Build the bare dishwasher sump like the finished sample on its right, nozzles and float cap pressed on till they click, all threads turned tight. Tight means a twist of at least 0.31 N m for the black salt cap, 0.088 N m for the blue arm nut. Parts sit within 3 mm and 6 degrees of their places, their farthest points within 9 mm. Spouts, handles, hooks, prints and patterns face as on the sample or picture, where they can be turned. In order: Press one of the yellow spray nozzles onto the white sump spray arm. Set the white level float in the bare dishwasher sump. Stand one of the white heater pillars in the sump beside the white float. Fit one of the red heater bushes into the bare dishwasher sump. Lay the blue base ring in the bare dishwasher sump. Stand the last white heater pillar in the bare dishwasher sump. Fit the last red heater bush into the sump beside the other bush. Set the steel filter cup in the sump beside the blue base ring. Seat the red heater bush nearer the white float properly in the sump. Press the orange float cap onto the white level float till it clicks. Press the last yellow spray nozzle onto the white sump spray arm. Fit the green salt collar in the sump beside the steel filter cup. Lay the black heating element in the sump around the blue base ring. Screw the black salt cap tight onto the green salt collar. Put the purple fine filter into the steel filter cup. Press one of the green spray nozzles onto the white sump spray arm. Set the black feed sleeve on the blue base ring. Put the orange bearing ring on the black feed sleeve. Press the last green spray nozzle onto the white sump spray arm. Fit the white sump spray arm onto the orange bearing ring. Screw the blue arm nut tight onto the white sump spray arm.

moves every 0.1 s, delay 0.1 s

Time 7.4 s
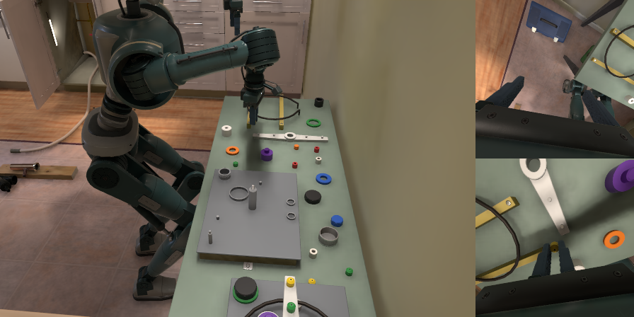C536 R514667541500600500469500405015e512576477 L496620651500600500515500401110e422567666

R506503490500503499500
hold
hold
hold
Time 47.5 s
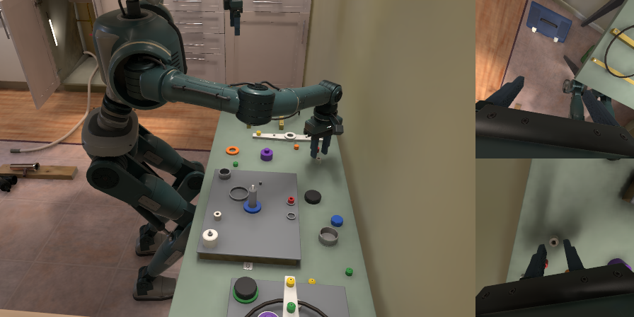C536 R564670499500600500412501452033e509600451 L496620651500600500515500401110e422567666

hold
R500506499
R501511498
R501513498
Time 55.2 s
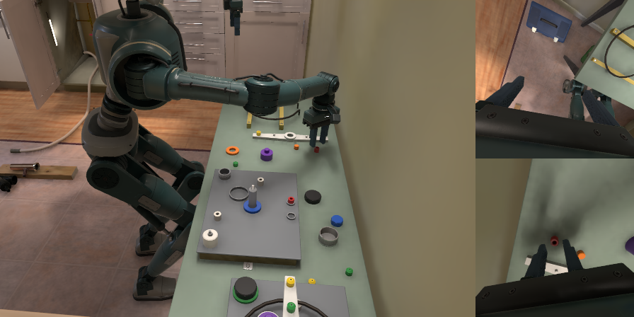C536 R566671515501600500412501452031e513601463 L496619651500600500515500401110e422567666

R500505500
R501511499
R501512499
R500508500
R499505501
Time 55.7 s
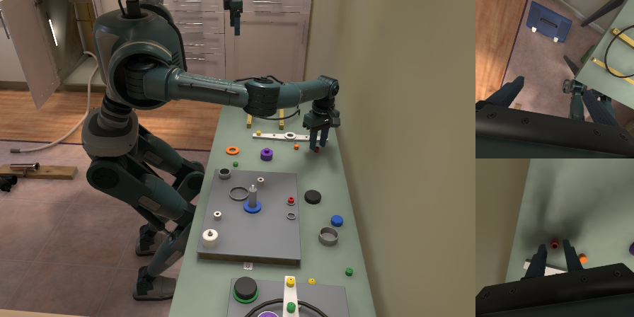C536 R566674514501600500412501452031e513602464 L496620651500600500515500401110e422567666

R500504500
hold
R500501500
hold
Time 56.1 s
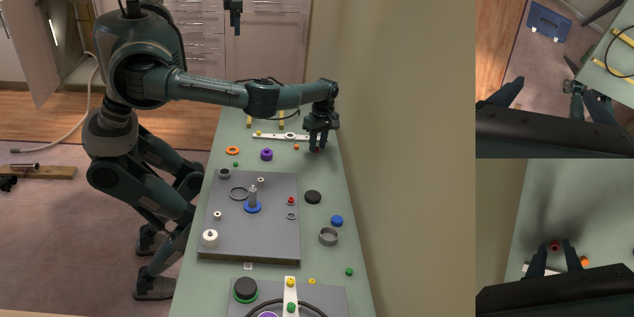C536 R566675515501600500412501452031e513603464 L496620651500600500515500401110e422567666

R500500500500500500476
R500500500
hold
hold
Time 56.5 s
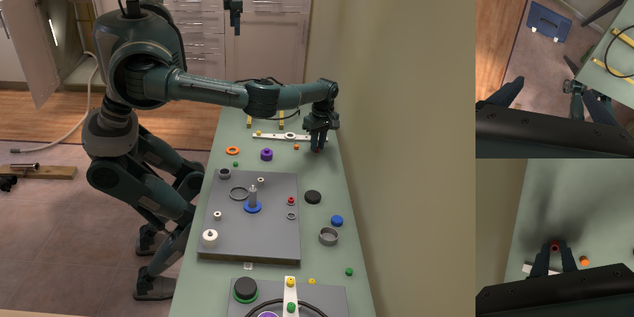C536 R566676515501600500412501452017e513603464 L496620651500600500515500401110e422567666

hold
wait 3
R499493497
R498485493
R493477480
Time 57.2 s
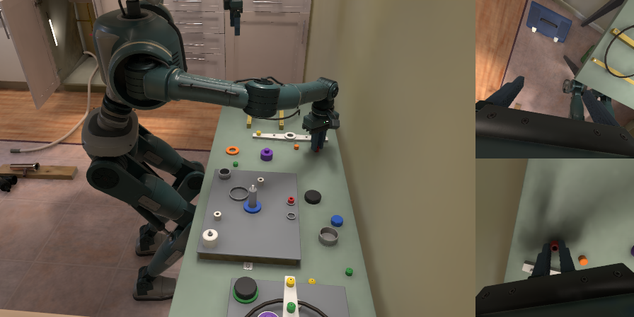C536 R566674514501600500412501452016e513603464 L496620651500600500515500401110e422567666

R488474467
R485475457
R483479453
R482483450
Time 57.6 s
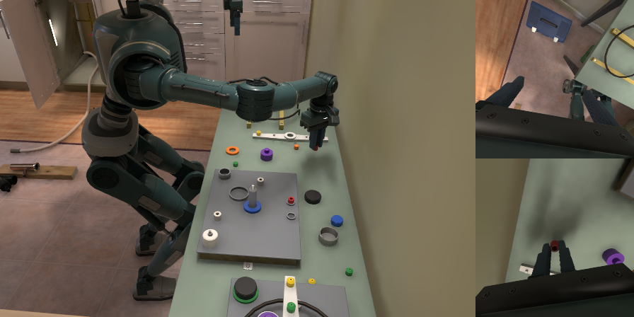C536 R560664500501600501412502452016e509597450 L496620651500600500515500401110e422567666

R482486449e474489459
R482489449e471491461
R481491449
R481493448
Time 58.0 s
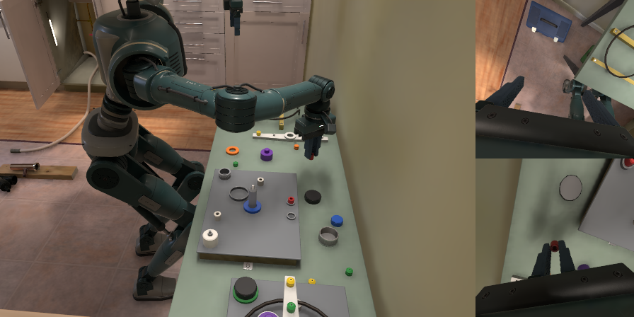C536 R553658479501600501413502452016e498593432 L496620651500600500515500401110e422567666

R481494448
R481497448
R481498448
R481501448
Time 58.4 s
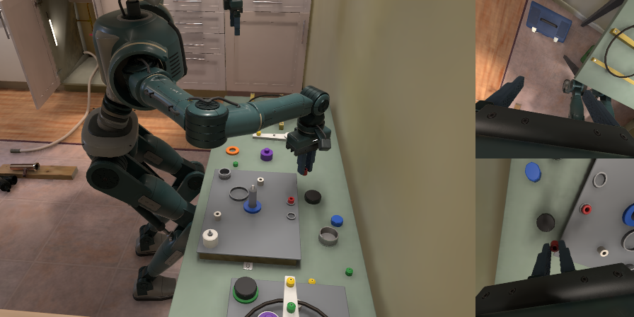C536 R544656457501600501413501452016e483594418 L496619651500600500515500401110e422567666

R482503448
R482507450
R483509454
R487509465
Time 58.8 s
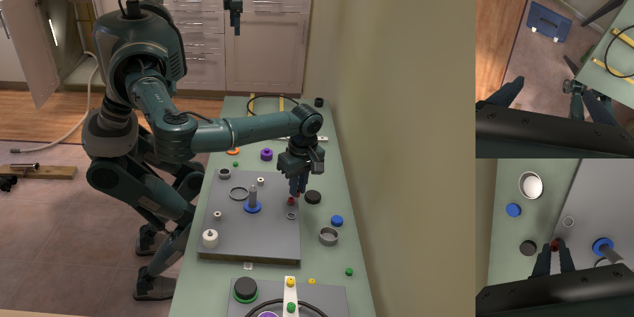C536 R537658436501600501413502452016e468596410 L496620651500600500515500401110e422567666

R492508477
R496505489
hold
hold
